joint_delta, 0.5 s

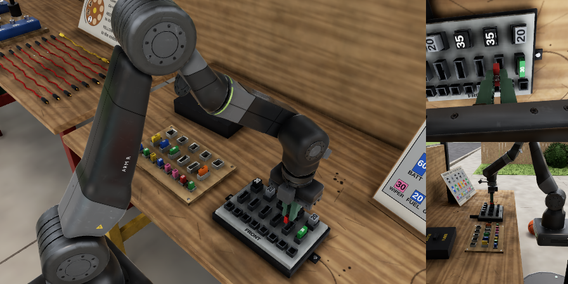R joints 20 35 91 0 54 -20, 479 -221 96, 0 1 -100, -1 -100 -1, 8. Torso joints 449. Base. Camera -56 -493 795, 55 54 -64, 70 -72 -1

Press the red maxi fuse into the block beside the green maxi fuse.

R505504497497497497492 B500500500
